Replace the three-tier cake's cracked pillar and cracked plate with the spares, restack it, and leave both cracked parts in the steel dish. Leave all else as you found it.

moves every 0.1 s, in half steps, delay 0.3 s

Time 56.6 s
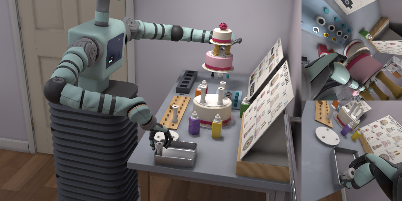C523 R505690580500600500590500543036t512515604i518564605m503564605e413628570 L586647731463472411511404526068t513499606i517418605m503418606e530629792

R497468527
R498466548
R501462571
R503460589
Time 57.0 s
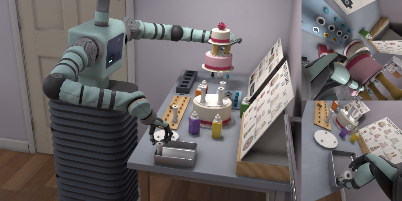C523 R505683581500600500590500543036t512515604i518564605m503564605e413623570 L586647731463472411510404526068t513499606i517418605m504418606e530629792

R507464599
R515470601
R521478603
R523486604
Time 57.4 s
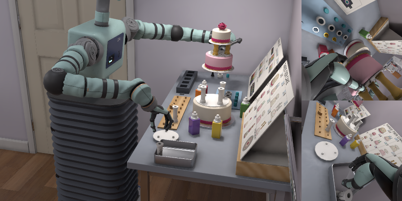C523 R506676596500600499591500543036t512515604i518564605m503564605e415619569 L586647731463472411510404526068t513499606i517418605m504418606e530629792

R524494602
R525500603
R526504601
R526508601
